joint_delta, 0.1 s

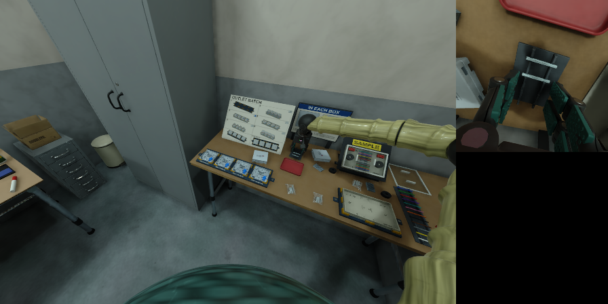R joints 107 54 57 90 83 65 -107, 859 -455 836, 25 -17 -95, 56 83 0, 49. Torso joints 578. Base. Camera 135 -3 1436, 76 -2 -65, -2 -100 0

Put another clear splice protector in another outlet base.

R501501500501500500500486 B500500500
